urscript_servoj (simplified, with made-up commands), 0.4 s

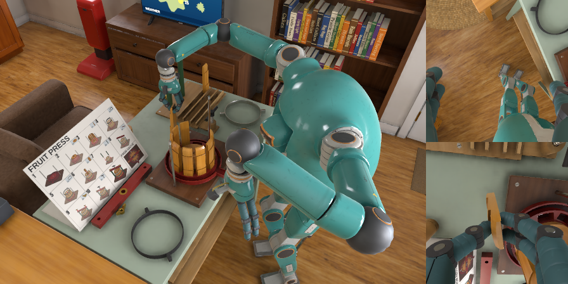R joints 83 72 -68 93 -83 88 67, 493 -304 169, -4 4 -100, -88 47 5, 6, tips 0 -13 145, 12 9 146, -12 11 146. L joints 100 98 -60 112 -64 107 -28, 359 358 368, 1 -1 -100, 34 -94 1, 126, tips 0 75 145, 12 -74 147, -12 -74 147. Torso joints 473. Base. Camera 490 851 1129, -10 -69 -71, -99 14 0
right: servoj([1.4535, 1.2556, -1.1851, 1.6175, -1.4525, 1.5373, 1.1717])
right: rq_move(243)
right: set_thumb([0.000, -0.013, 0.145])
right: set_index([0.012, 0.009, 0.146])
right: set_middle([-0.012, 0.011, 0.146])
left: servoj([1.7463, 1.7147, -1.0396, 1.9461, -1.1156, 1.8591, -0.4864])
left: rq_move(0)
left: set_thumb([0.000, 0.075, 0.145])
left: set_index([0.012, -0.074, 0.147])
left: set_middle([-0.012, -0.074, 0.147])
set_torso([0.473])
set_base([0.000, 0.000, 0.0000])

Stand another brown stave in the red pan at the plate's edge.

right: servoj([1.4381, 1.3120, -1.1364, 1.7451, -1.4447, 1.5583, 0.6504])
right: rq_move(255)
right: set_thumb([0.000, 0.013, 0.130])
right: set_index([0.012, -0.012, 0.135])
right: set_middle([-0.012, -0.008, 0.136])
